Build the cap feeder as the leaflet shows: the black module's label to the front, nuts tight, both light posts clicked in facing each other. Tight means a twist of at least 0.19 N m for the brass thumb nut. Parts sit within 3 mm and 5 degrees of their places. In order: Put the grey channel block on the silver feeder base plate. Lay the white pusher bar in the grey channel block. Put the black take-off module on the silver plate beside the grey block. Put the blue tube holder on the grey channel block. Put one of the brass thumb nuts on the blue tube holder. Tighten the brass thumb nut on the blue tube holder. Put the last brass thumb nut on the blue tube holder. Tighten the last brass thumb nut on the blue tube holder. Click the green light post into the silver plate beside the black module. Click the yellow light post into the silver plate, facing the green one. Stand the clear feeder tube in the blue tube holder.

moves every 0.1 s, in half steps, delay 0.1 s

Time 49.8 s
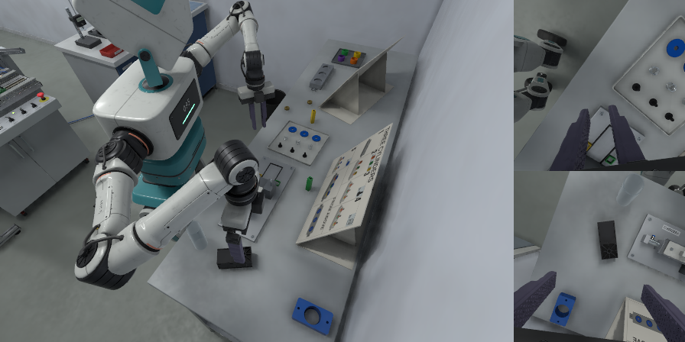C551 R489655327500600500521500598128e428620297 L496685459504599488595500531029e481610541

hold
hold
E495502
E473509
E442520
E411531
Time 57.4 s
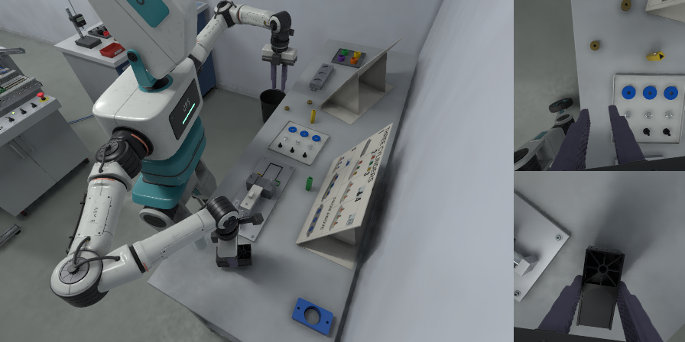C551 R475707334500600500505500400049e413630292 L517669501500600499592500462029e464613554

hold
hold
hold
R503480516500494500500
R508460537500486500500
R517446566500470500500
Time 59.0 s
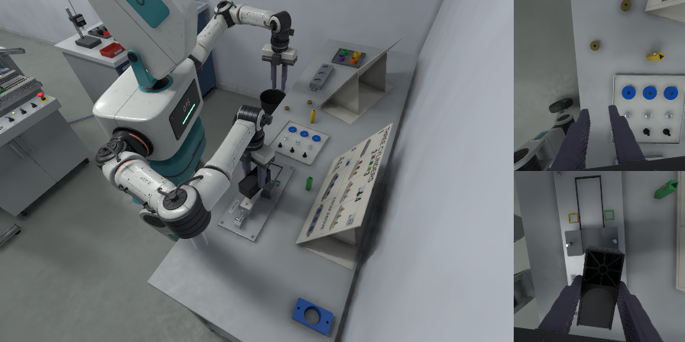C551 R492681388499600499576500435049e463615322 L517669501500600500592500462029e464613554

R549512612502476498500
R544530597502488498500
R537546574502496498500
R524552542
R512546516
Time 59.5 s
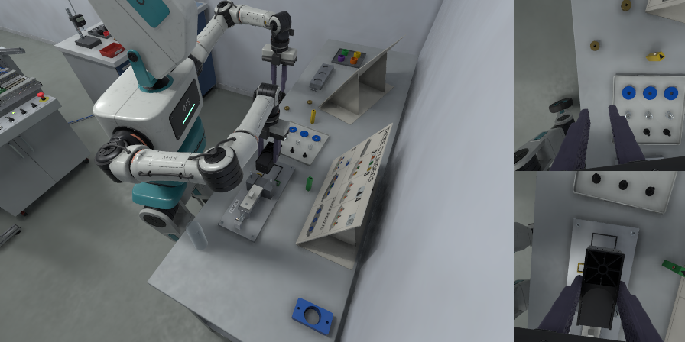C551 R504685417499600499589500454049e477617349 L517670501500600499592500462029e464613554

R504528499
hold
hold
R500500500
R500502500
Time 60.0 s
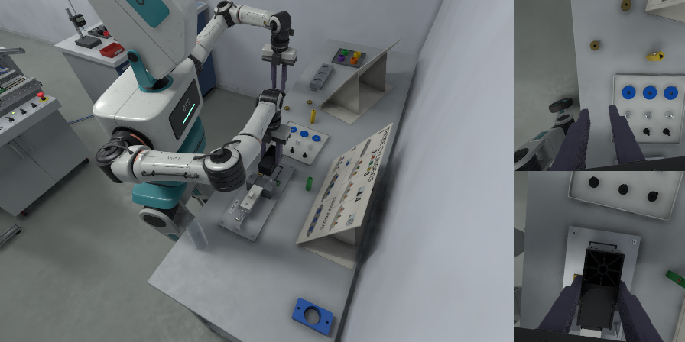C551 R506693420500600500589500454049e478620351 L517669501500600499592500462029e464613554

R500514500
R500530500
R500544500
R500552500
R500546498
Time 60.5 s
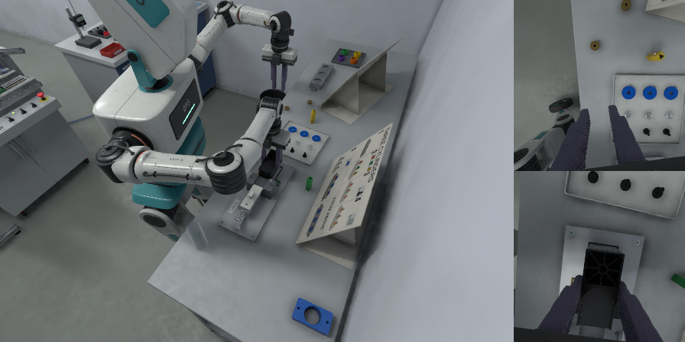C551 R506699420500600500589500454049e479624351 L517670501500600499592500462029e464613554

R499532496
R500520498
R500512500
R500508500
R500508498
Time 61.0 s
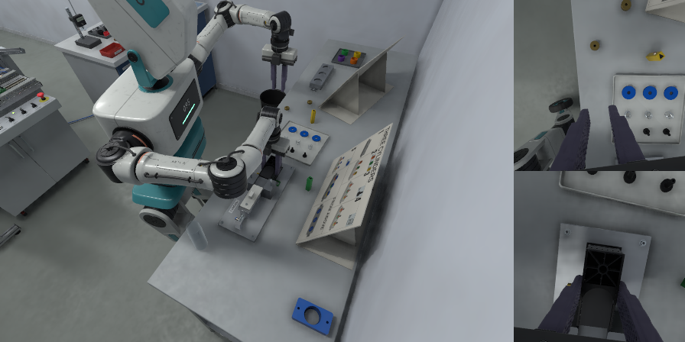C551 R506707420500600500589500454049e479628351 L517670501500600499592500462029e464613554

R500508498
R500506500
hold
hold
R500502500500500500518
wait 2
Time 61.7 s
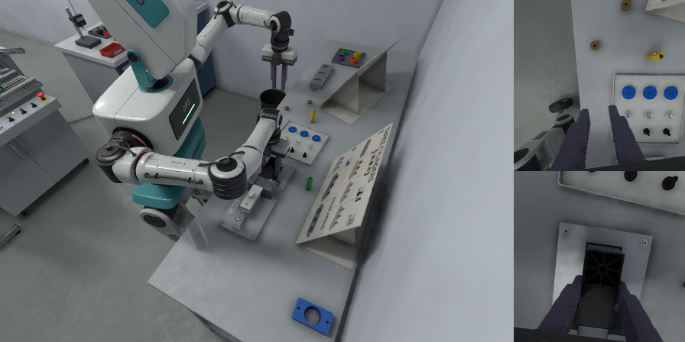C551 R506709420500600500589500454049e479629351 L517669501500600499592500462029e464613554

hold
hold
hold
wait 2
R500476500
R500450500500502500513
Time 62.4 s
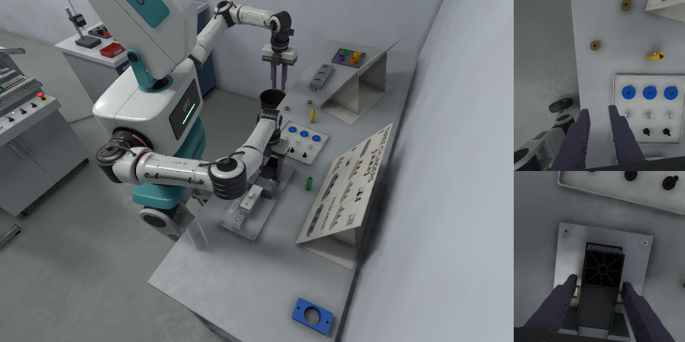C551 R506709420500600500589500454067e479629351 L517670501500600499592500462029e464613554

R501438494500508500500
R502436483500516500500
R511442455502532500500
R518450424504546499500
R523464401505552497500
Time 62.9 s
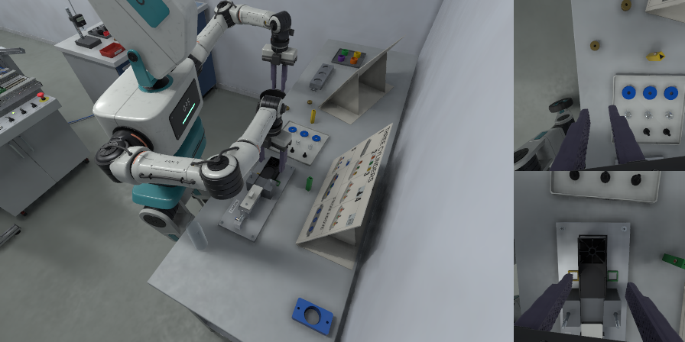C551 R508692413501600501579500438080e477621346 L517670501500600499592500462029e464613554

R523476391505552495500
R524486386503548495500e452488420
R526492384501546496500
R526498384501544496500
R526504384501542496500
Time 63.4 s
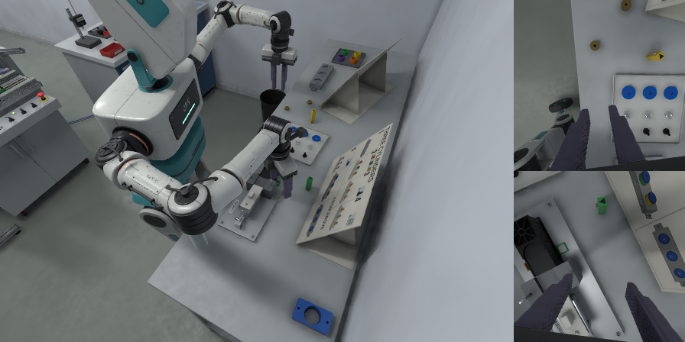C551 R514687382507600503542500409080e464618323 L517669501500600499592500462029e464613554

R526508384501540496500
R524510384501540494500
R524514384499538494500
R524516384499536494500
R524520384499536494500
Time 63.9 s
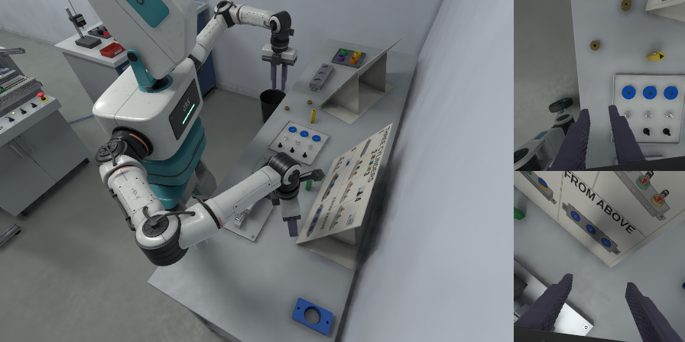C551 R521690350513599501505500400080e451621309 L517669501500600499592500462029e464613554

R524522384499536494500e469506478
R524524384499534494500
R524526384497532495500
R522532385497532495500
R522534387496530493500
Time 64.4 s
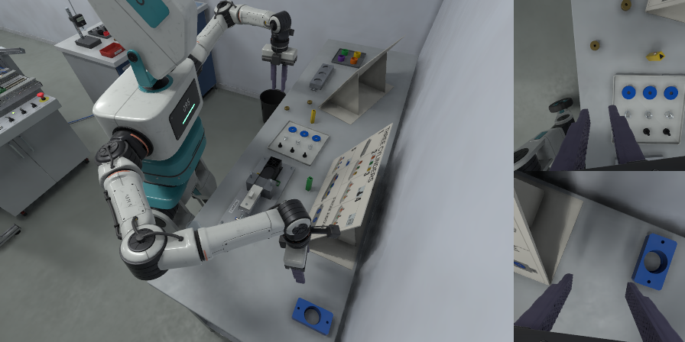C551 R528697318517598496473500404080e444625303 L517669501500600499592500462029e464613554

R520536393496524493500
R518538404497516495500
R515534429497508495500
R511528457497502495500
R506516480497500497500
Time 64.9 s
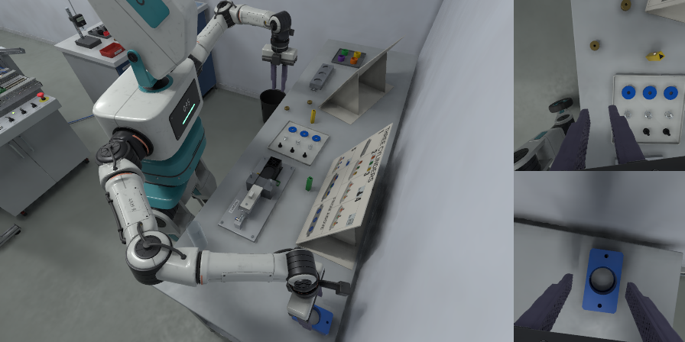C551 R532706293520597491457500410080e444631303 L517669501500600499592500462029e464613554

hold
R502500502
hold
R500502500
R500520502
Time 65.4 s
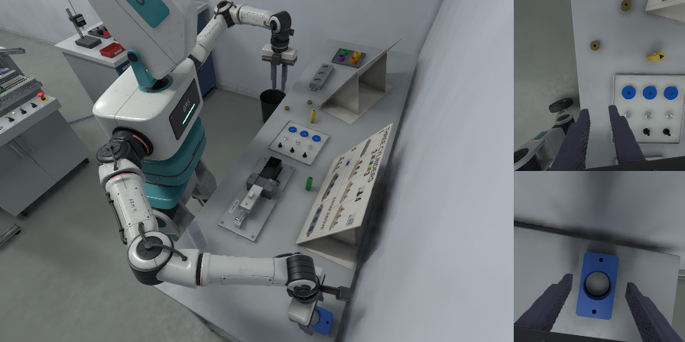C551 R533708292521597490457500410080e444632303 L517670501500600499592500462029e464613554

R500538502
R502544502
R500538500
R500522500
hold
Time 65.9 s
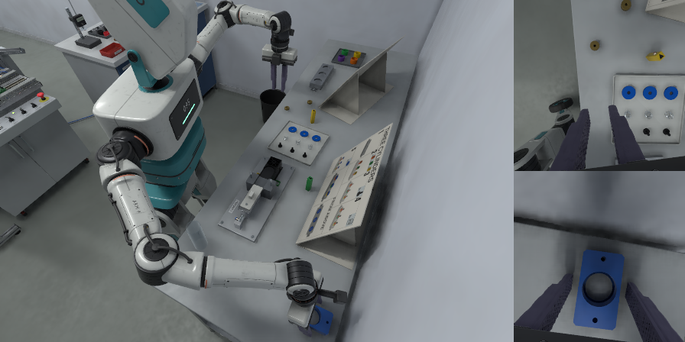C551 R533717292521597490457500410080e445635304 L517670501500600499592500462029e464613554

hold
R500500500500500498460
R500500500500500498460
R500500500500500500460
hold
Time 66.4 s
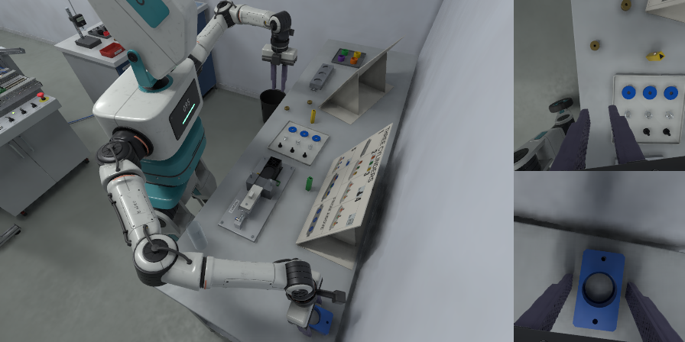C551 R533717292522597490457500409080e444636303 L517669501500600499592500462029e464613554

hold
R500500500500500500460
R500500500500500500490
R500500500500500500490
R500498500500500500490
R500486500
R500474500
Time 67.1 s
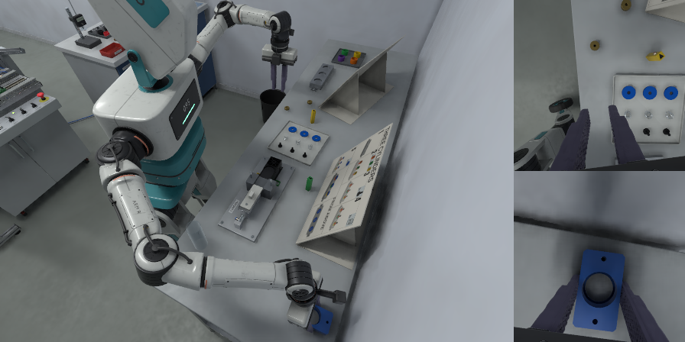C551 R533717292522597490458500409058e445636303 L517670501500600499592500462029e464613554

R500470500
R498474500
R500484500
R500494500
hold
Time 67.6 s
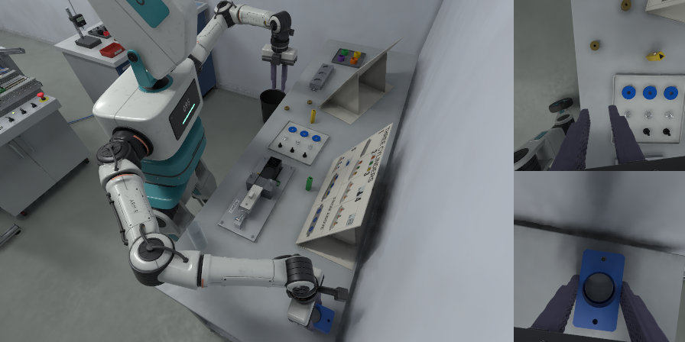C551 R533711292522597490457500409058e444633303 L517670501500600499592500462029e464613554

hold
R496484517
R488468537e486478493
R479460564e481474490
R472462586500502502500e482476492
R467464601e487478495
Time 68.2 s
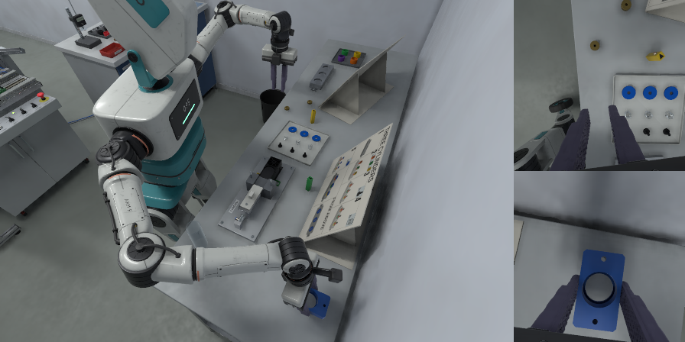C551 R530705300522597489457500410058e441630301 L517670501500600499592500462029e464613554

R466468606e491478498
R466470608
R465472610502502502500
R465472610
R467472610
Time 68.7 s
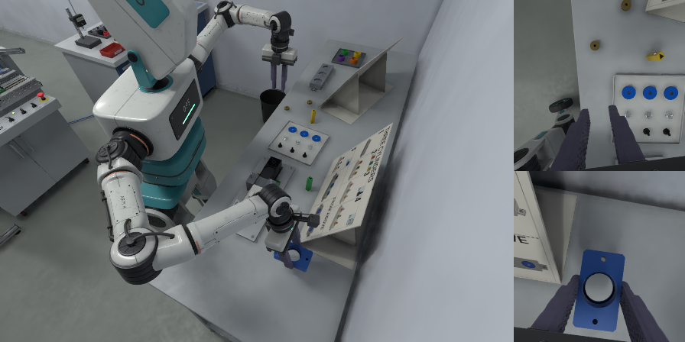C551 R521697329522597489456500410058e440624301 L517669501500600499592500462029e464613554

R465476610
R465476610
R465478610500502500500e545474535
R465480610
R465480610
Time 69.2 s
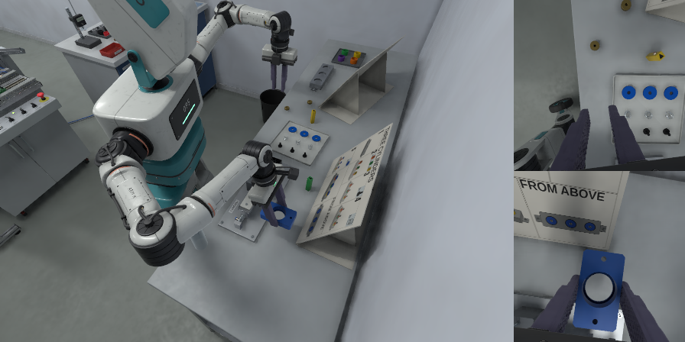C551 R510689362522597488455500411058e449619308 L517669501500600499592500462029e464613554

R465482610
R465484610
R467486610502502502500
R469494601e547478576
R473504584e537484568
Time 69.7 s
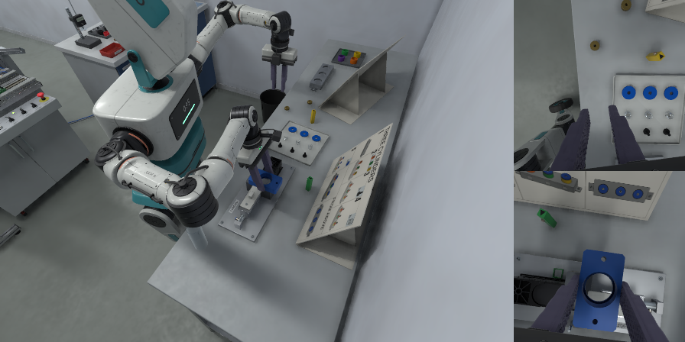C551 R501685392521597489454500411058e465614325 L517670501500600499592500462029e464613554

R481516553e526502543
R491524524
R497518507
hold
hold
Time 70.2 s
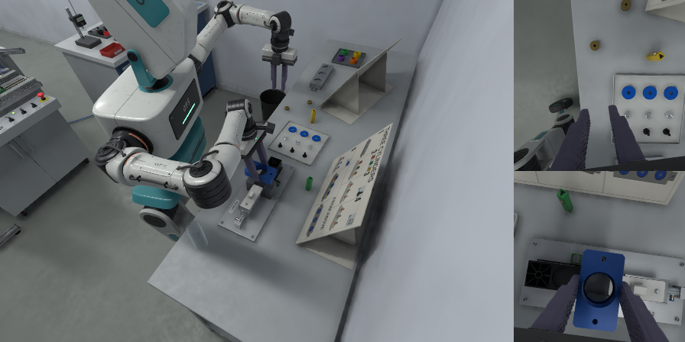C551 R497689402521597489454500411058e471613335 L517670501500600499592500462029e464613554

R500502500
R500506498498500498500
R500508498
R500508500500500500500
R500510500
R500510500
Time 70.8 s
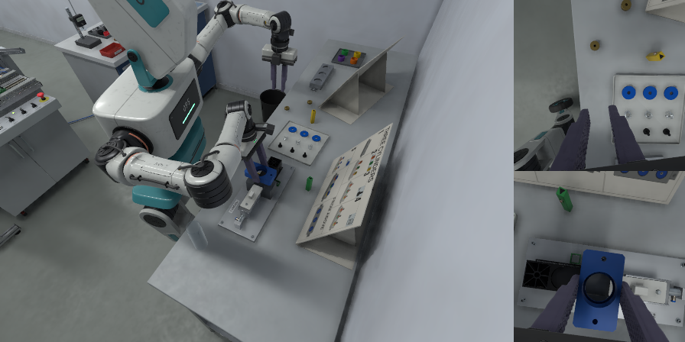C551 R497691402522597489454500411058e471614336 L517670501500600499592500462029e464613554

R500508500
R500508500
R500506500
hold
hold
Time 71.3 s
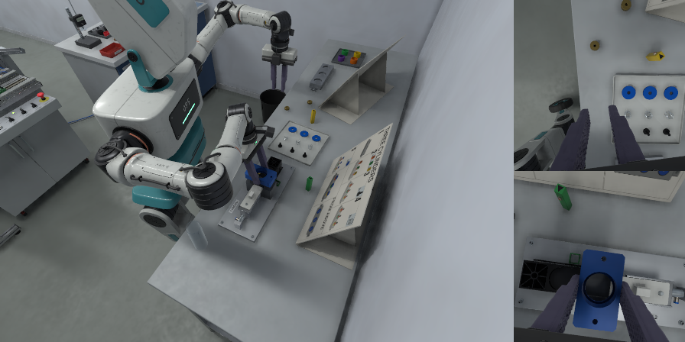C551 R497693402522597489454500411058e472615336 L517670501500600499592500462029e464613554

R500518500
R500536500
R500534500
R500522500
hold
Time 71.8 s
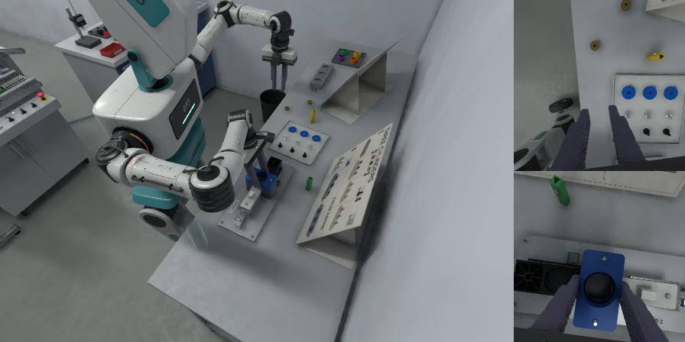C551 R497699402522597489454500411058e473619336 L517670501500600499592500462029e464613554

R500502500
hold
hold
R500502500500500500515
hold
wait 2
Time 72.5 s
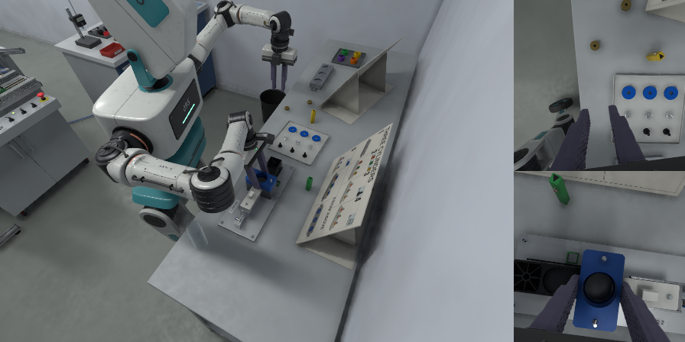C551 R497700402522597489454500411070e473619336 L517669501500600499592500462029e464613554

hold
hold
R500474500 L504502509500486500500
R500448498 L511508520500472500516
R497440486500500502500 L516532537500456500500
R493442469501500504500 L524560552500442500500
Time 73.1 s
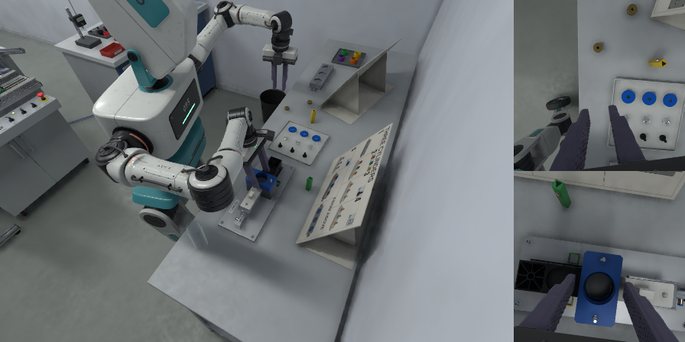C551 R497697402522597489454500411073e472617336 L518670502500600499595500469029e464614554

R484446438503500505500 L527578558500438502500e489548515
R476452411504500507500 L527584558502438500500
R474456393504500509500 L527586556502440500500
R474460389505500511500e408498408 L526586554502444500500
R471464386505500511500 L523586550502450500500
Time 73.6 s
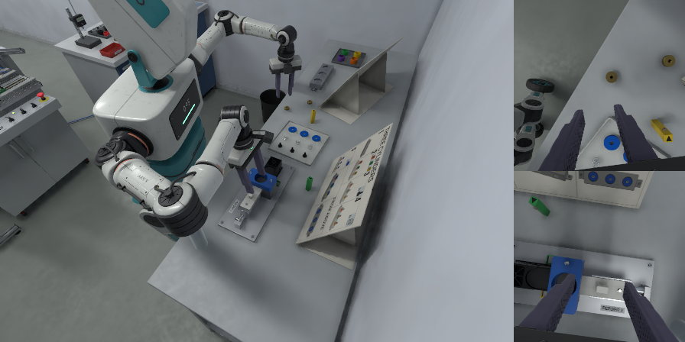C551 R493682386518598492454501411073e457613317 L524688517499600500597501523045e461624558

R471468386502500510500 L520580543500458498500
R473470385502500510500 L512562528500474498500e502518502
R470472384502500510500 L507544515502488498500e502518502
R472474381502500510500 L503522505
R472476383502500510500
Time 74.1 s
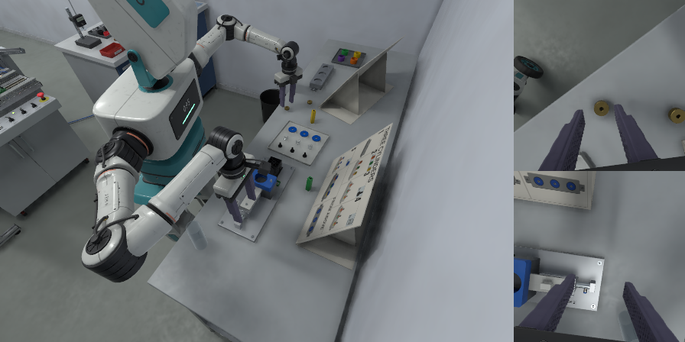C551 R485671352508600497454501411073e430617298 L529710528499600500582501557045e462629558

R471482386502502510500
R472490393502502510500 L500500500
R480504418501500506500
R488514447501500504500
R496512474498500502500
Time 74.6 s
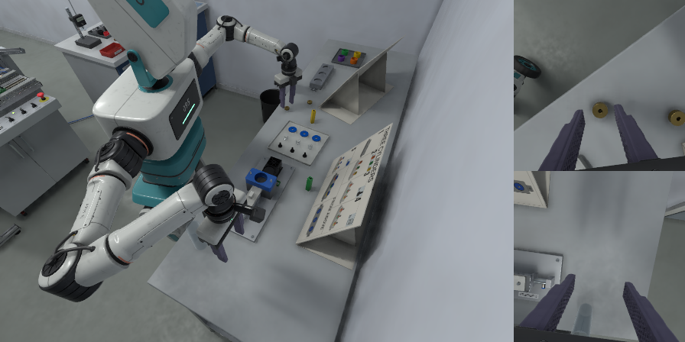C551 R478668323501600501454501411073e412623293 L530711528500600500582500557045e462629558

hold
hold
hold
L502514500
L502530500
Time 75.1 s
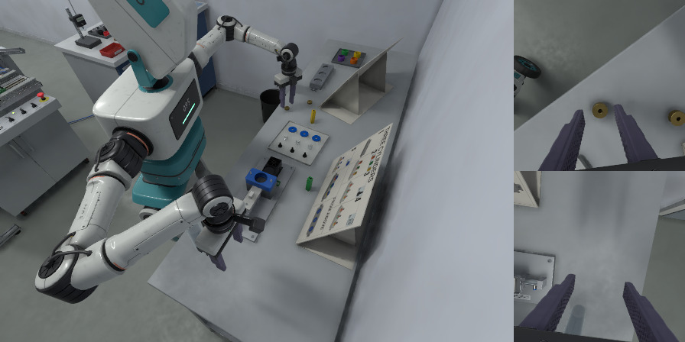C551 R477669320500600500454500411073e411624292 L530711528500600500582500557045e462629558

R500500500 L500534500
L500528500
L500516500
hold
L500502500
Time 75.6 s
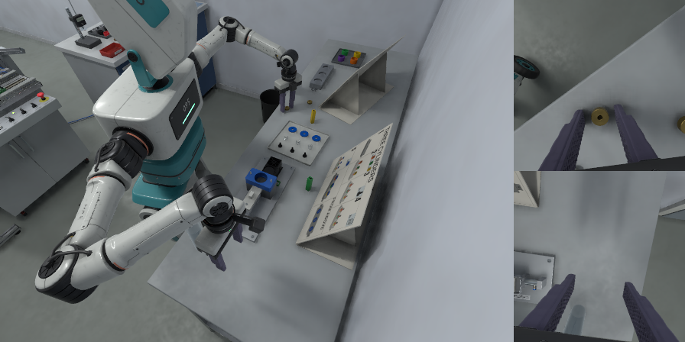C551 R477669320500600500454500411073e411624292 L530718528500600500582500557045e463630557

L500500500500500500460
L500500500500500500460
L500500500500500500460
hold
L500500500500500500476
hold
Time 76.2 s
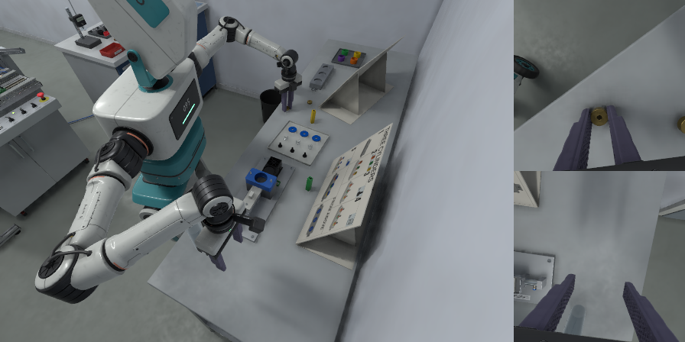C551 R477669320500600500454500411073e411624292 L530718528500600500582500557024e464630557

L500498500
L500486500
L500474500
L500472500
L500474500
L500484500
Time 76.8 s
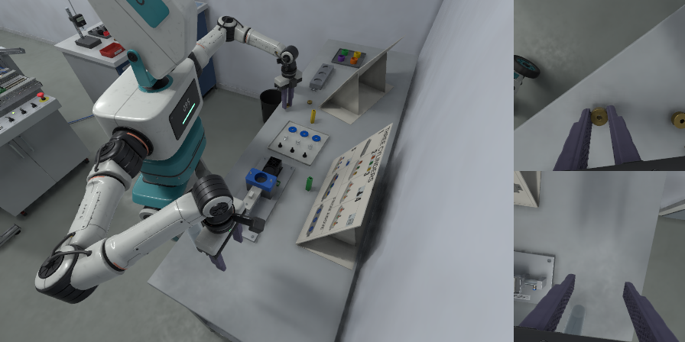C551 R477669320500600500454500411073e411624292 L530713528500600500582500557024e462629557

hold
hold
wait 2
L496486482500506500500
L493470459500512500500
L488464429500520500500
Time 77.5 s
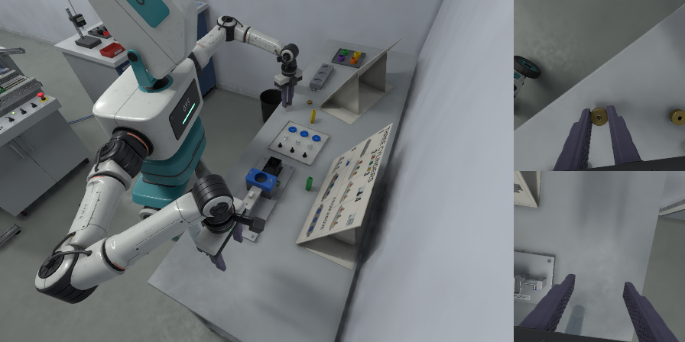C551 R477669320500600500454500411073e411624292 L529710527500600500583500556024e462629558

L483466403498528502500
L480468392498530502500e538472477
L477470388500530500500
L479470384500530500500
L479474384498528500500
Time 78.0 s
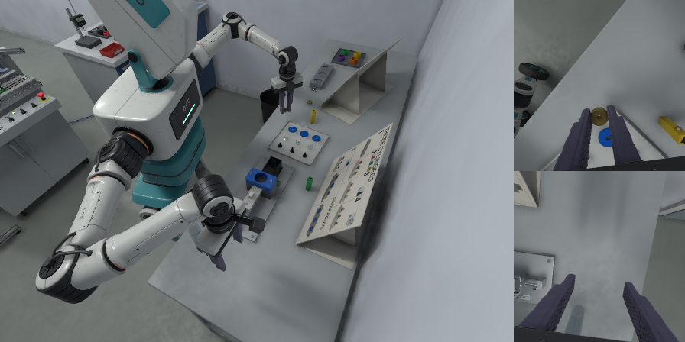C551 R477669320500600500454500411073e411624292 L526702504500600500593500537024e471624552

L479476384498528500500
L479476384498528500500e560464436
L479476384498528500500
L481476383498526500500
L479480384498526500500
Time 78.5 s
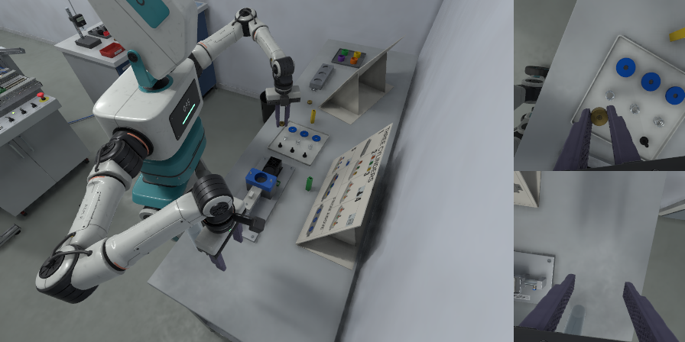C551 R477669320500600500454500411073e411624293 L519694469500600500600500507024e487615536

L479480384498528500500
L481480383498528500500
L481482383498526500500
L479484384498526500500e528484394
L479484384498528500500
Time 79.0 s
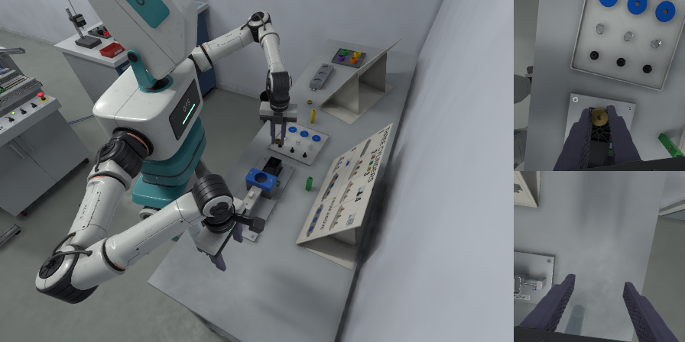C551 R477669320500600500454500411073e411624292 L514689440500600500599500484024e500610510

L478486382498528498500
L481490383498526498500
L481496394498522500500
L485504411498518500500
L491516442498510498500
